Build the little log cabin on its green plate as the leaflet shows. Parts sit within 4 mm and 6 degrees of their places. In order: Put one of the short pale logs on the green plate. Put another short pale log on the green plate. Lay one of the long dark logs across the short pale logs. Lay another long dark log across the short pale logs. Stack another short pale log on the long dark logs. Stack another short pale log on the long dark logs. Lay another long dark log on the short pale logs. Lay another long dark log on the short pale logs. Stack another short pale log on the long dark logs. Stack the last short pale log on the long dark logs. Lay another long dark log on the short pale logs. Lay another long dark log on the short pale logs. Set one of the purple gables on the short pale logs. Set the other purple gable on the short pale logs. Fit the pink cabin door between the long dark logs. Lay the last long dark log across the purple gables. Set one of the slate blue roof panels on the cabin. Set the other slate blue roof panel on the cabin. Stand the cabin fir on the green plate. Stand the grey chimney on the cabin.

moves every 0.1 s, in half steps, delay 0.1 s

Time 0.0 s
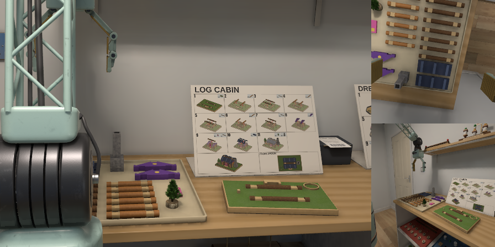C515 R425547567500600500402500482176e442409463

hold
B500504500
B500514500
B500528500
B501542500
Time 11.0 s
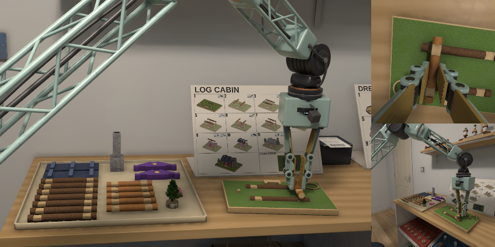C515 R579617562500600501400500498017e500477493

R504510501
R509518502500498500500
R507522501
R503518500
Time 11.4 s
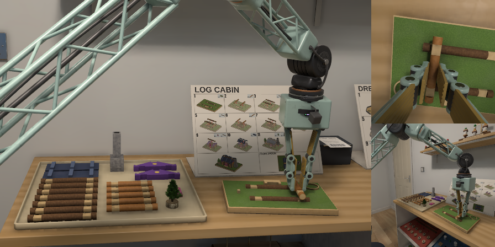C515 R581619562500600501400500498017e502479494

R500510500
hold
hold
R500500500500500500510
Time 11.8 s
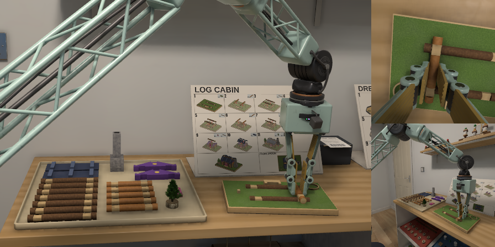C515 R581621562500600501400500498017e502479494

R500500500500500500509
hold
hold
hold
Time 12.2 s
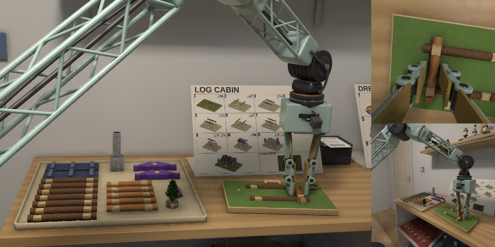C515 R581621562500600501400500498026e502479494

hold
R500482500
R496462499
R476436494500504500500
R451430488500510500500
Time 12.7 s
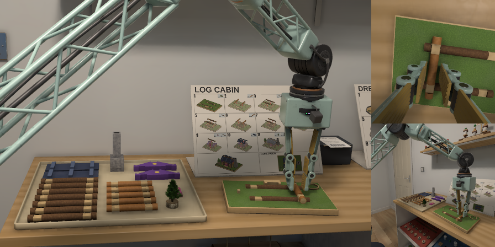C515 R579614562500600501400500499026e499475492

R425436481500520500500
R408456477499530501500
R401474473497538503500
R401480473497540503500
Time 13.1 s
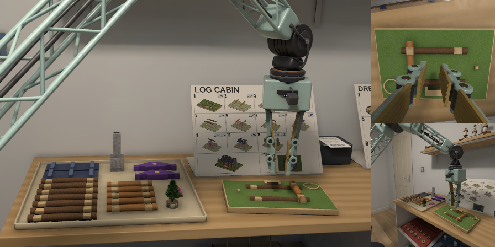C515 R561604557502600501402501518026e486459487

R399486474497540503500
R399490474497540503500
R399492474499540504500
R401494473499540504500
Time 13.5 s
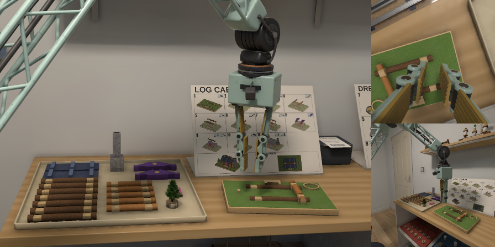C515 R541602552502600501411501546026e472448482

R401496473499538504500
R399498474497538506500
R401500473497540506500
R399502474499540504500
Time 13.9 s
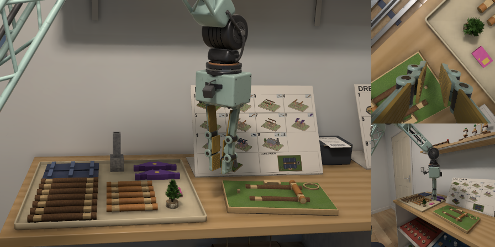C515 R520601546502600501428501569026e460440477

R399502474499540504500
R399504474499540504500
R402508474499540504500
R401510473499538504500
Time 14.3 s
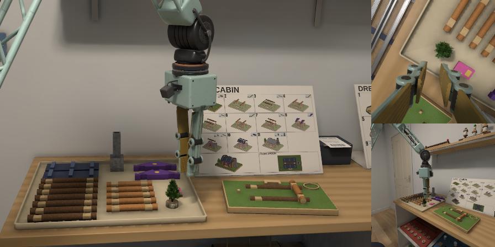C515 R499602541502600501451500587026e449433473

R401512476499538504500
R399518474499538504500
R399528474499534504500
R407538475499528504500
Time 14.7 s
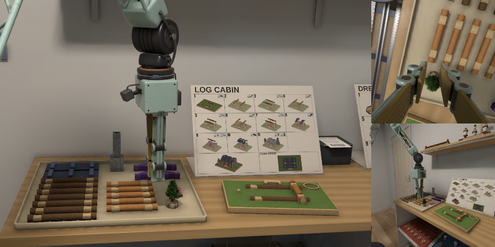C515 R478606535502600501476500597026e439429471

R434542484499516504500
R467540492499506504500
R489528498
R496518499
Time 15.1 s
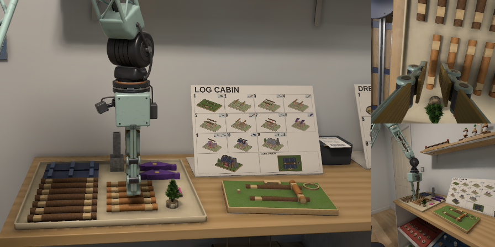C515 R469613533501600500483500599026e437431474

R499506499500500503500
R500502500
hold
hold
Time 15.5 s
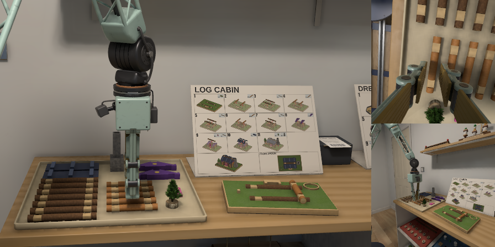C515 R469614533500600500483500599026e438431475

hold
hold
R500522500
R500542500
R501552501
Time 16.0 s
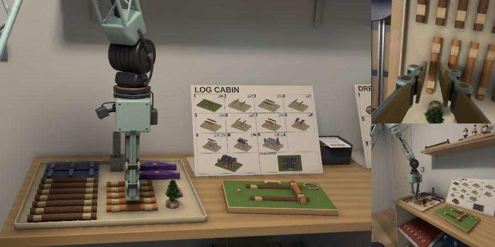C515 R469618533500600500483500599026e440433478

R500542500
R500524500
hold
R499498499
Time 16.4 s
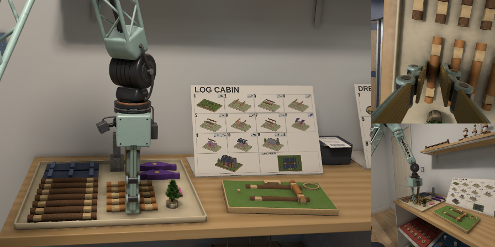C515 R469624533500600500483500599026e442436483

R500500500500500500484
hold
R500500500
hold
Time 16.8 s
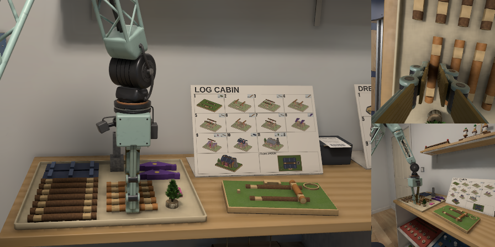C515 R469624533500600500483500599017e442436483

hold
hold
R500482500
R504466496
R526456477500494500500
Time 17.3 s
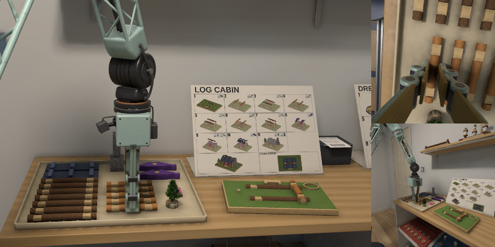C515 R469622533500600500483500599017e441434480

R552464460500486500500
R570474458499476501500
R578486470499468499500
R580496489497464497500
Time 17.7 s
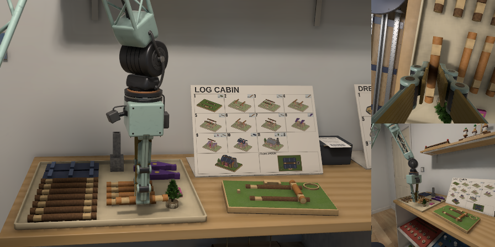C515 R480615526499600501471498596017e446432471

R581496500497462497500
R578498511497462497500
R576498517498462496500
R575500524501462496500
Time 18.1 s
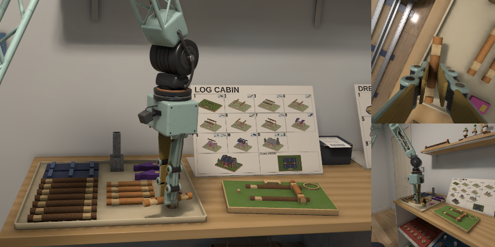C515 R496614526498600500446499584017e454435472

R574500529501462496500
R571500534500462497500
R569498537500462497500
R569500540501462496500
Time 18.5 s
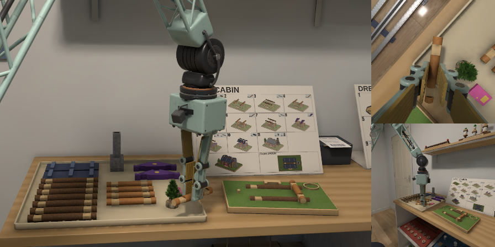C515 R511614532499600499425499566017e462440476

R566498543503462497500
R565500545503462497500
R563500546501462499500
R563500546501462499500
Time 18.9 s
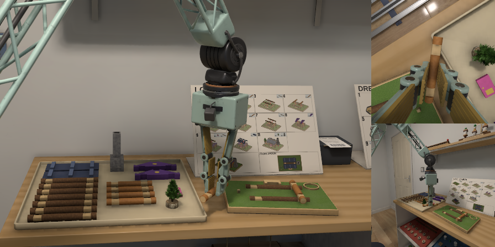C515 R525613541499600499410499543017e470446481

R562498548503464497500
R562500548503464497500
R562502551503464497500
R567504555503464497500
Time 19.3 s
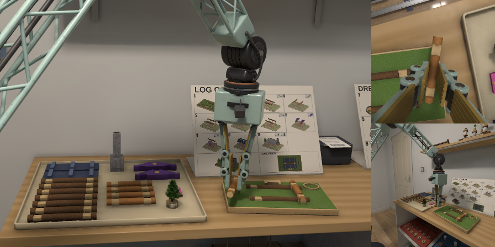C515 R538613551499600499401499517017e477454487

R568508556503470497500
R553516542503480497500
R532522524
R516516509
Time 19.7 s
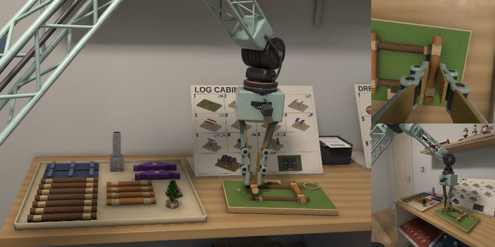C515 R550615561498600499400498498017e484463493

R507510504503500497500
hold
hold
R500500500
